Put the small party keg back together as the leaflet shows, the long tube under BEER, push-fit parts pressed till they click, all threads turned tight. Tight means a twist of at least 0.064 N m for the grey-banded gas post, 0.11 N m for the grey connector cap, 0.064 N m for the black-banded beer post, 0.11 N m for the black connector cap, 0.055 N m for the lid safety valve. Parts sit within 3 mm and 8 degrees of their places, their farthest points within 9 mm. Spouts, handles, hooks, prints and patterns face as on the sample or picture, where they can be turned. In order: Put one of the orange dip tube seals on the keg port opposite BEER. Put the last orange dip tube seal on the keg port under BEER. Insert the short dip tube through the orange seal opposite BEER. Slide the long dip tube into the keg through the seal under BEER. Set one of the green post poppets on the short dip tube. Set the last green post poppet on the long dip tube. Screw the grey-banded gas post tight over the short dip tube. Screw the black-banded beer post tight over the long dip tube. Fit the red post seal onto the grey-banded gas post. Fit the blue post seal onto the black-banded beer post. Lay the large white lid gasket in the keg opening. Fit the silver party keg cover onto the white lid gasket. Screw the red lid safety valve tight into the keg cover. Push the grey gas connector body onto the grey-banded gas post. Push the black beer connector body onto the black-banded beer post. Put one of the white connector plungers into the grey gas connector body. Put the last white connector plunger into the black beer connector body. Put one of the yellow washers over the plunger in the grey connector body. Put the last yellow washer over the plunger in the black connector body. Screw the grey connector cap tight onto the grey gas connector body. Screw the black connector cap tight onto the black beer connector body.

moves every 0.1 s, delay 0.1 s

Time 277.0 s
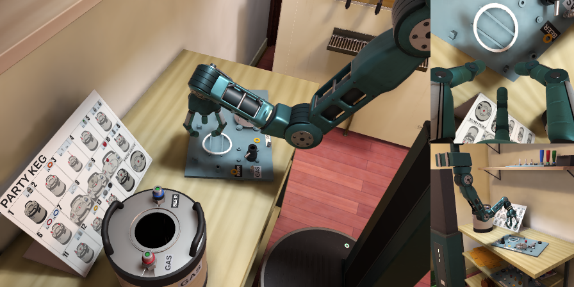C547 R494698451499600500498500400044t500465652i524514651m476514651e555659415

R521533524500516499500t500502501i505503502m495503502
R512531513501509499500i504502501m496502501
R505523504
R501511500
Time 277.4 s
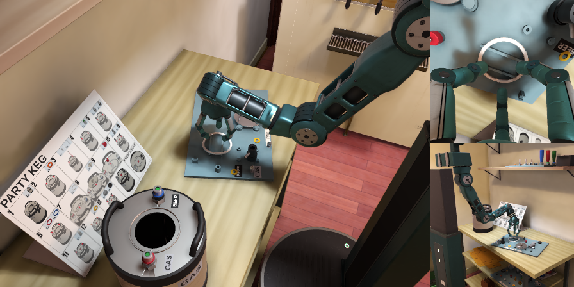C547 R500711457500600500482500402049t500467653i528516653m472516652e558660416

R500502500500500501500
hold
hold
R500509499
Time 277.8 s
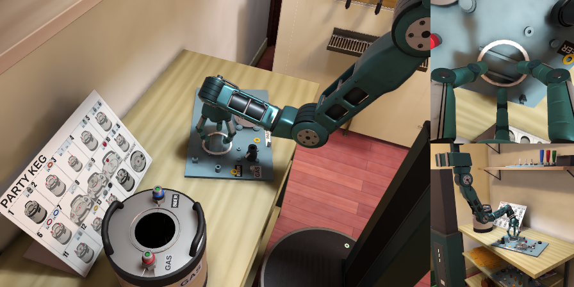C547 R500711458499600500482500402050t500467653i529516653m471517652e559660416

R500518498
R500521498
R500516499
R500509500500500500500
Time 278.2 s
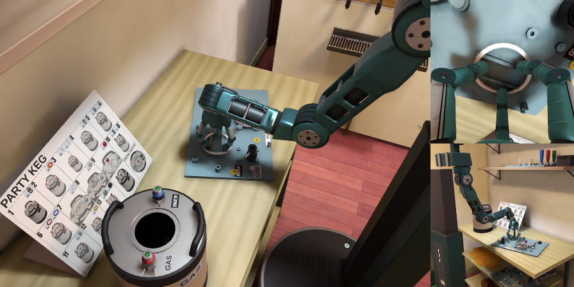C547 R500718457500600500482500402050t500467653i529516653m471517652e559660416

hold
hold
Rt500497500i502501500m498501500
Rt500492500i508505500m492505500
Rt500487500i515508500m486508500
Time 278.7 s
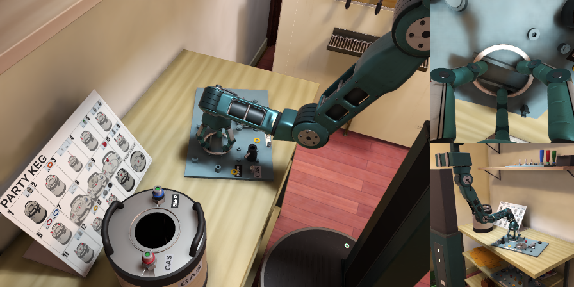C547 R500719457500600500482500402056t500463653i531518653m469518652e559660416

Rt500487500m487507500
hold
Rt500494500i505503500m495503500
Rt500495500m496502500
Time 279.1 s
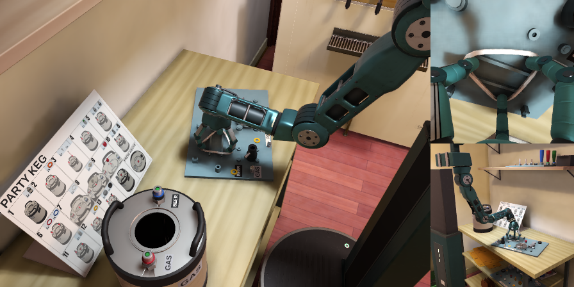C547 R500719457500600500482500402081t500451652i542524653m458524652e559660416

Rm496502500
Rt500496500i503502500
hold
hold
Rm497502500
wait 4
Rt500498500
hold
hold
Rm497501501
R500498500
R500493500
R500486500
